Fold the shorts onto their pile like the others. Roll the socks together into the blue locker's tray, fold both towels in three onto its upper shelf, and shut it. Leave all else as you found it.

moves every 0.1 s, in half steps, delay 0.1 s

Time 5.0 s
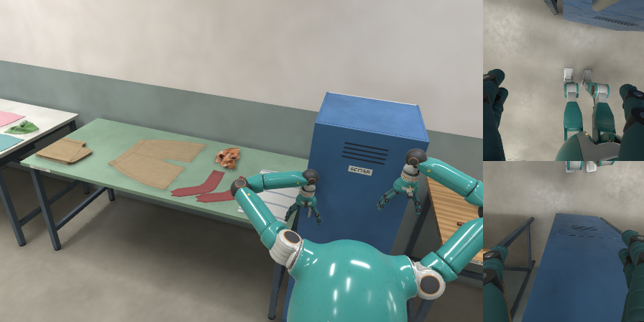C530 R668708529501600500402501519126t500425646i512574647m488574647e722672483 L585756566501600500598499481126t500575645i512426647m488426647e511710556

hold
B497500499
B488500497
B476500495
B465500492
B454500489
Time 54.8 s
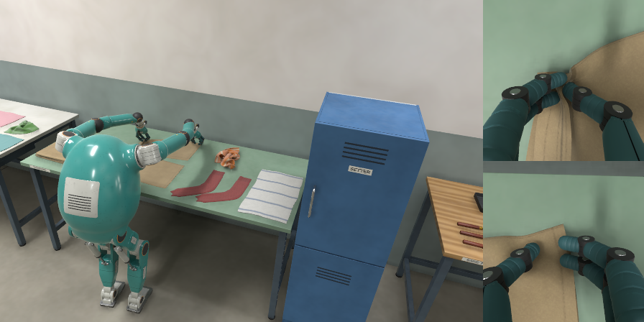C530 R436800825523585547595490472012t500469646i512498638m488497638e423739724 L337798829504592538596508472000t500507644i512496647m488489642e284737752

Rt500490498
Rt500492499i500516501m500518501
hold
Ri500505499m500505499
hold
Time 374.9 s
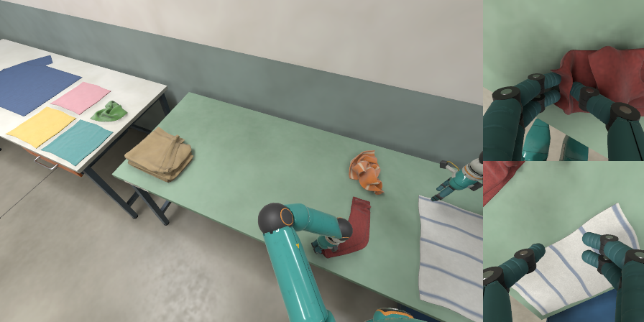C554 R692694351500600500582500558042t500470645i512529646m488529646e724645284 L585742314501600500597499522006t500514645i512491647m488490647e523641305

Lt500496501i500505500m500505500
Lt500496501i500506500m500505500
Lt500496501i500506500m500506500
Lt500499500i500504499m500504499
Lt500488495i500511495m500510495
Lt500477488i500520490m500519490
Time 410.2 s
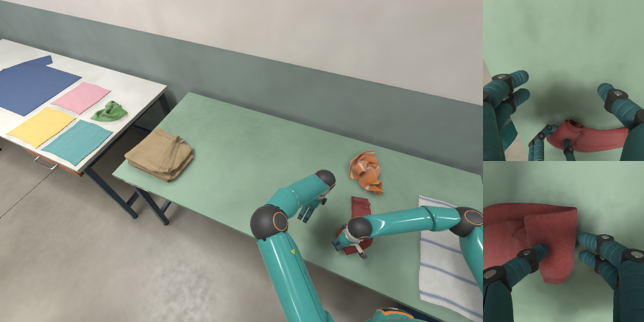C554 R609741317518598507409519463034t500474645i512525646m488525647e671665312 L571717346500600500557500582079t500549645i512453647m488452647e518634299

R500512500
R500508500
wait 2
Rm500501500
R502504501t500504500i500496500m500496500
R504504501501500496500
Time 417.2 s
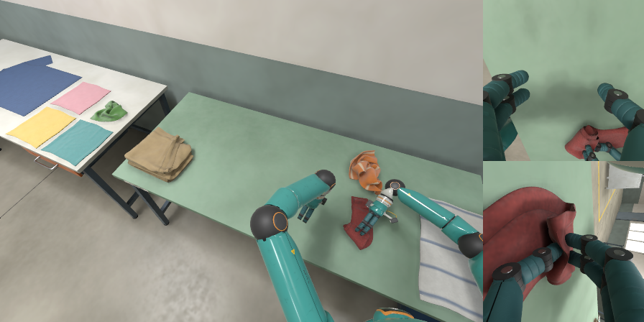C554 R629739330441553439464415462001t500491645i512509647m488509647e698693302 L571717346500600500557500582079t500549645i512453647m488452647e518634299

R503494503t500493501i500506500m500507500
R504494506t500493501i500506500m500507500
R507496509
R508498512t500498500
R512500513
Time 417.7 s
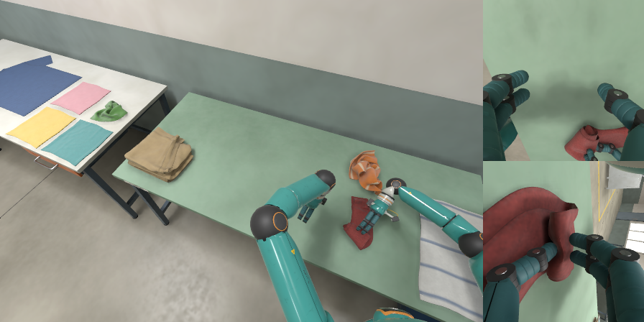C554 R630738332441553439464415462016t500483646i512516647m488516647e697692302 L571717346500600500557500582079t500549645i512453647m488452647e518634299

R514500514
R516498515
R514496514
R509498510
hold
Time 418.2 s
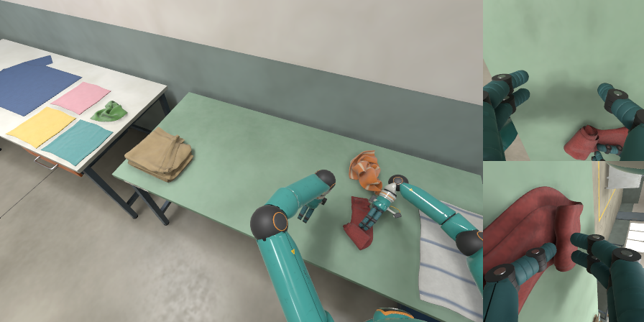C554 R634738335441553439464415462016t500483646i512516647m488516647e695691304 L571717346500600500557500582079t500549645i512453647m488452647e518634299

hold
R497486497510500491500t500497500i500503500m500503500
R495474496520498482500t500489500i500511500m500511500
R496468494523498479500t500487500i500513500m500512500
R496470494521498478500i500510500
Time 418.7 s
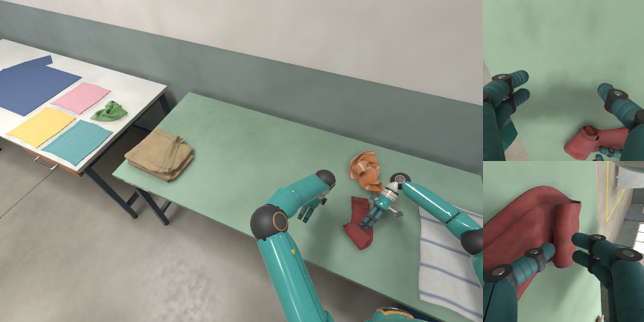C554 R633733335448565445456424452033t500474646i512524647m488524647e700685303 L571717346500600500557500582079t500549645i512453647m488452647e518634299

R496472494521498478500
R495472496521496478500t500499500
R492480493524498477500
R488490487527500476500
R487494484527500476500
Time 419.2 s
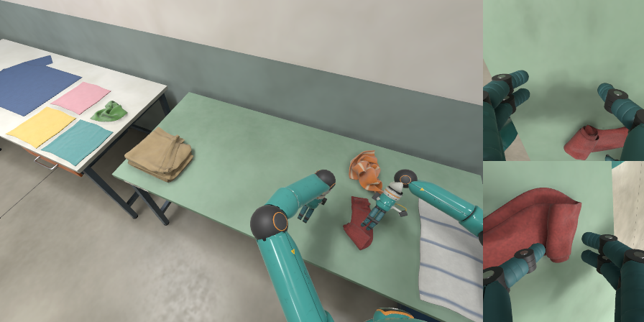C554 R632728334463584459444445438042t500470646i512529647m488529647e704674303 L571717346500600500557500582079t500549645i512453647m488452647e518634299

R486494486527500476500
R486496486527500474500e494460504
R486496486527500474500
R486496486527500476500
R484496485527500476500
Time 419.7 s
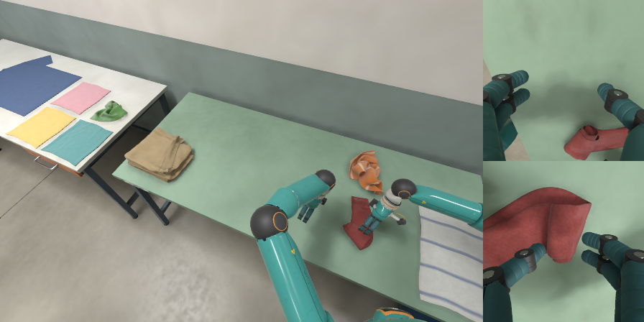C554 R629727330484597483435477427042t500470646i512529647m488529647e703665304 L571717346500600500557500582079t500549645i512453647m488452647e518634299

R485496483525500473500
R485498483525500473500
R484498485527502474500
R488498487526500478500
R492498493516500487500
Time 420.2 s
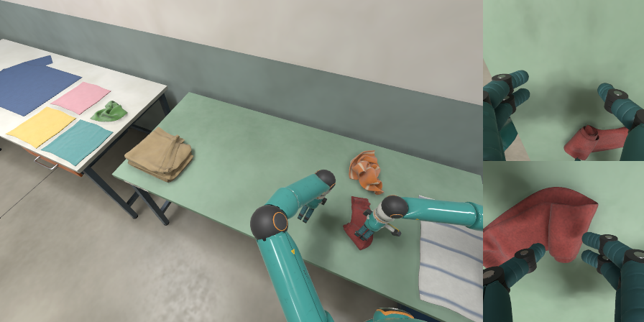C554 R625726327509599511434514426042t500470646i512529647m488529647e693658307 L571717346500600500557500582079t500549645i512453647m488452647e518634299

hold
R500500500
hold
R499502497501502498500t500501500i500499500
R495514491504510495500t500506498i500495499m500496499
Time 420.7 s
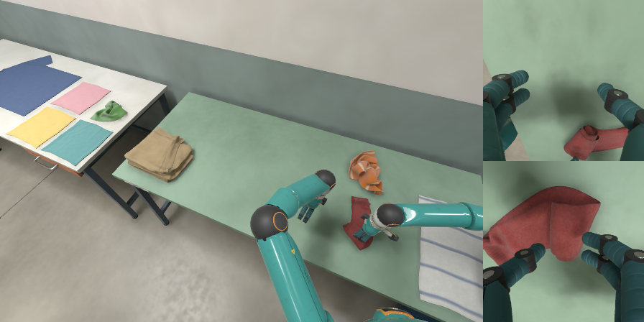C554 R625726326511599513434517427042t500470646i512529647m488529647e691658308 L571717346500600500557500582079t500549645i512453647m488452647e518634299

R489528485508520490500t500502500i500498500m500498500
R486534482509524488500t500507498i500495499m500494499
R488532482509524488500t500499500i500501500m500500501
R494520489507516494500i500501500m500501500
Rt500497501
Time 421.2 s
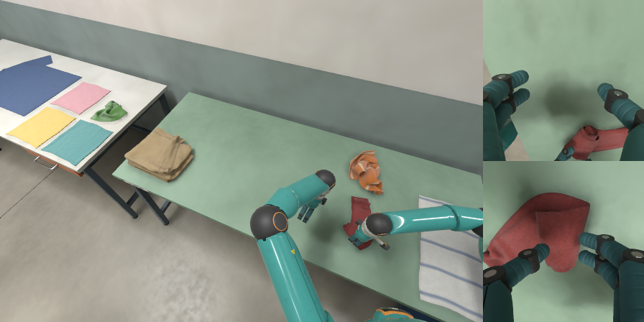C554 R622734322523596517423528442035t500474645i512526646m488526647e682661310 L571717346500600500557500582079t500549645i512453647m488452647e518634299

Rm500501500
hold
R498504499
R500522500
R500540500
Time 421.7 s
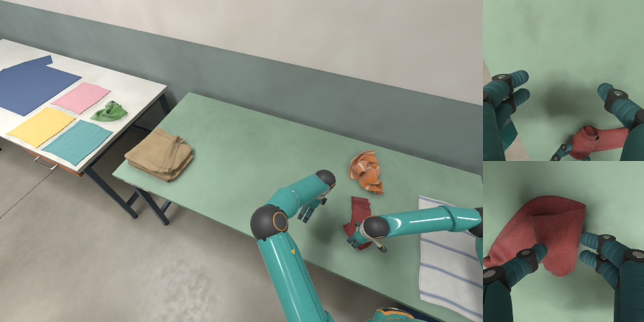C554 R622734322522596517423528442037t500473645i512527646m488527647e682662311 L571717346500600500557500582079t500549645i512453647m488452647e518634299

R500536500
R500522500
R499514502
R500512500
R500508500
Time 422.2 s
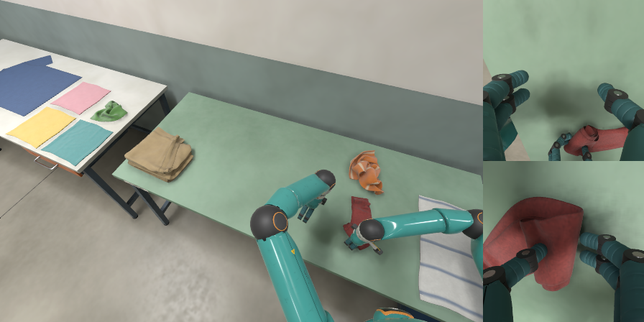C554 R622742322522596517423528442037t500473645i512527646m488527647e682666311 L571717346500600500557500582079t500549645i512453647m488452647e518634299

hold
hold
R502504501501500498500t500505500i500496500m500496500
R504504501501500496500
R505502504502500494500m500496500e490492503
R505502504505500493500t500505500i500496500m500496500
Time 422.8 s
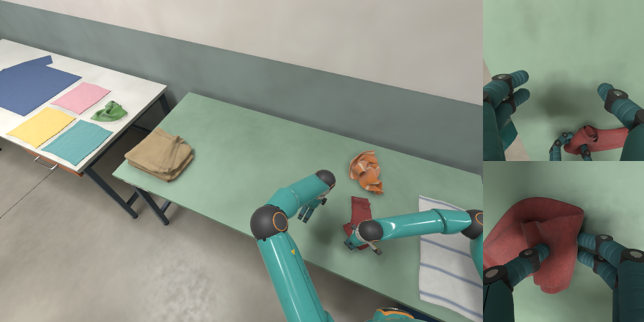C554 R623742323525595519424531443028t500477645i512522646m488522646e681666311 L571718346500600500557500582079t500549645i512453647m488452647e518634299

R505500504504500495500t500505500m500496500
R507500505504500495500t500505500i500497500m500496500
R507500505504500495500t500505500i500496500m500496500
R506500502504500495500t500505500m500496500
R504498501502500494500t500505500i500496500m500496500
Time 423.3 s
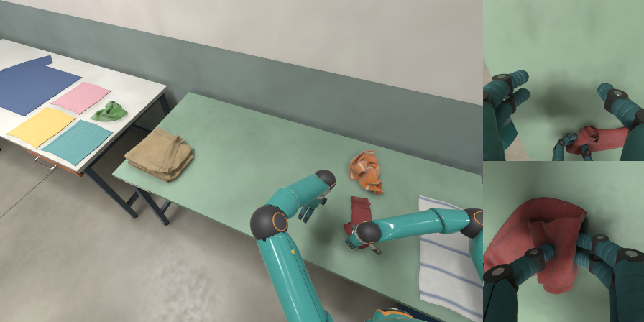C554 R625742324529593522426537444017t500483646i512518646m488517646e679665311 L571717346500600500557500582079t500549645i512453647m488452647e518634299

R503498503502500494500t500505500i500496500m500496500
R503500503504500495500t500505500i500496500m500495500
R503500503503500497500i500496500m500495500
R504500501i500495500m500495500
Rt500502499i500495500
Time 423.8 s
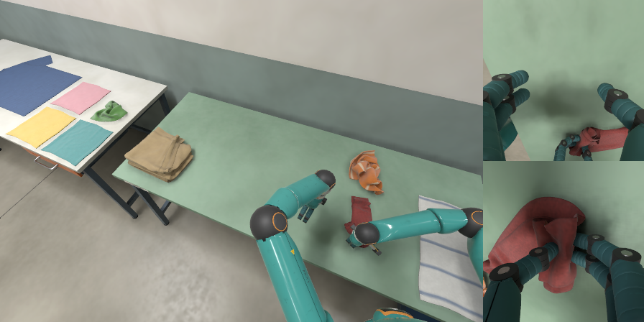C554 R625742324532592524427540445012t500486647i512515647m488514647e678664312 L571717346500600500557500582079t500549645i512453647m488452647e518634299

Rt500507497i500496498m500495498
Rt500518492i500488495m500487495
Rt500527486i500482492m500481491
Rt500525487
Rt500523488i500484493
Rt500522489i500485494m500484493
Rt500521489i500486494
Rt500520490m500485493
Ri500487494e486466499
R497500501m500485494e471434497
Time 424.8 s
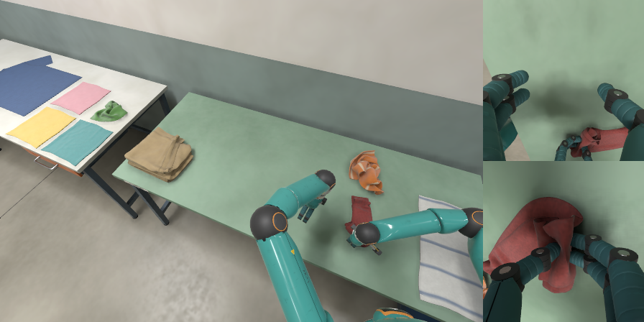C554 R625742324532592524427540445007t500488646i512513646m488512646e677662311 L571717346500600500557500582079t500549645i512453647m488452647e518634299

Re462424494
R498502499500500500500e459428490
Re458428486
Re455430483
Re447434477 Le498500499
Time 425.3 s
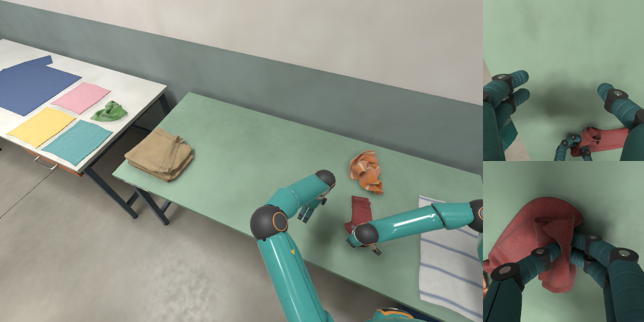C554 R625742324532591525427540445007t500488645i512513646m488512647e665642308 L571717346500600500557500582079t500549645i512453647m488452647e518634299

Re441442475
Re441442470
R498500499i500486494e438448467
Re438454465
Re437464464
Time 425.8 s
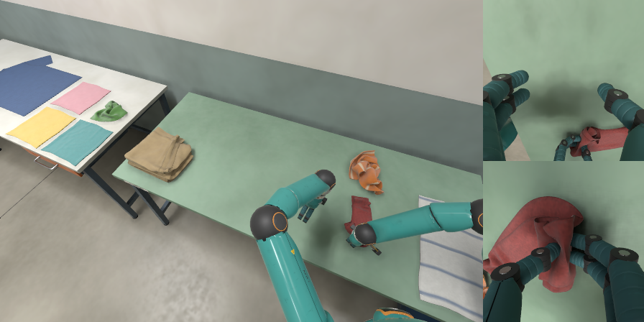C554 R625742324532591524427540445007t500488645i512513646m488512647e649627300 L571718346500600500557500582079t500549645i512453647m488452647e518634299

R496496494499498504500e462470472
R495492485497494507500
R497490480495492507500
R495490479493492506500
R495490481490492509500
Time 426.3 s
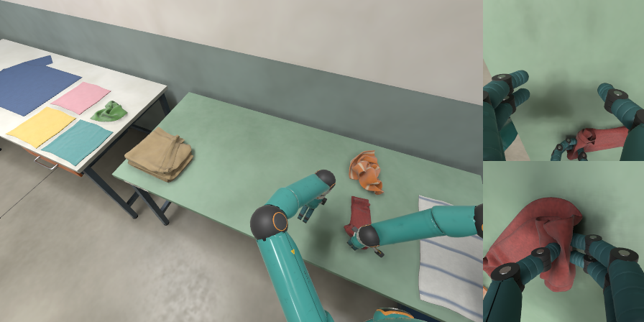C554 R624740320527594522428535440007t500488645i512513646m488512647e647621296 L571717346500600500557500582079t500549645i512453647m488452647e518634299

R496488483488490515500
R498486484485490518500
R500486485485488518500
R503488493483488517500i500487495
R506490502480488518500t500519491
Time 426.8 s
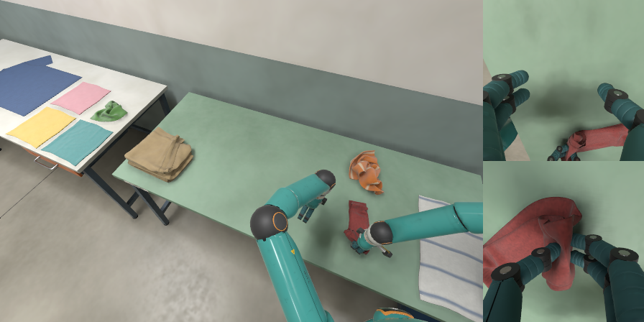C554 R623736316509599509432513428007t500489645i512513646m488513647e662620297 L571717346500600500557500582079t500549645i512453647m488452647e518634299

R507490509477488519500
R509490510478488517500t500518491m500485493
R510490508478488517500t500517492i500487495m500485494
R510490508477488519500t500516492i500488495m500486494
R509492510479488520500
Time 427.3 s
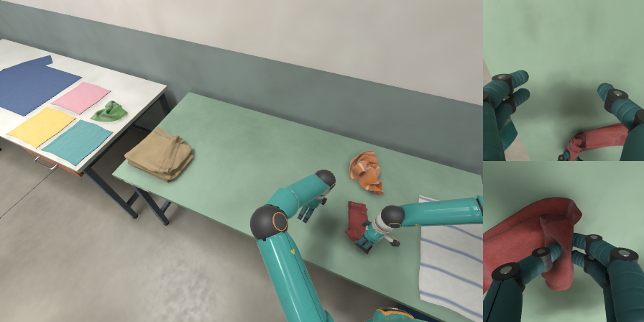C554 R625734318494599490439488422007t500490645i512514647m488513647e683629301 L571717346500600500557500582079t500549645i512453647m488452647e518634299

R509492510480488518500
R508494512479490515500t500515493
R511496517477490515500t500516493
R512500520477488515500i500487495
R514500520477488515500
